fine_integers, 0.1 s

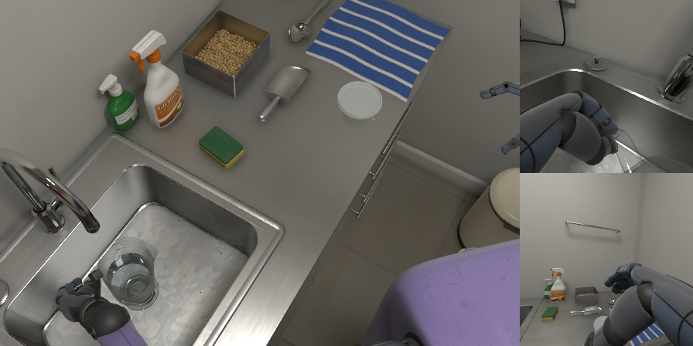R 422 -86 1240, 23 71 -66, 91 8 41, 83, tips 17 -11 104, 26 92 107, 7 92 107. L 425 742 891, 71 -12 -70, 3 -98 20, 4, tips 15 -28 106, 26 -47 106, 7 -47 106. Camera 1 451 1998, 48 -12 -87, -23 -97 0
42217,-8617,124016,-16046,-20924,-11204,8260,1667,-1083,10422,2632,9175,10657,718,9175,10657,42464,74237,89123,27406,1532,11360,366,1472,-2802,10556,2632,-4725,10597,718,-4731,10600

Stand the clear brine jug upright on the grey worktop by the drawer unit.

42195,-8657,124017,-16037,-20919,-11228,8260,1666,-1081,10422,2632,9174,10657,718,9174,10657,43039,72628,90595,27081,1522,11383,0,2369,-6818,8151,2632,-2266,8912,718,-3205,9865
